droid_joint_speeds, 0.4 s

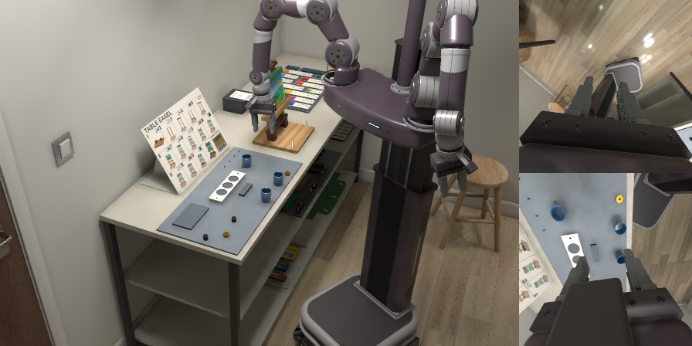R joints 57 31 48 97 10 10 80, 217 -418 1043, -3 10 -99, -54 84 10, 60. L joints 47 7 26 124 -27 33 -142, 192 410 1224, -25 9 -96, 84 -47 -27, 40. Torso joints 977. Base. Camera 1364 1096 2112, -50 -67 -56, -80 60 0

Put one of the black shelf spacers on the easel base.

[-0.69, 0.41, 0.09, -0.44, 0.37, -0.13, 0.01, 0.37, 0.00, 0.00, 0.00, 0.00, 0.00, 0.00, 0.00, 0.57, 0.000, 0.000, 0.000, 0.000]
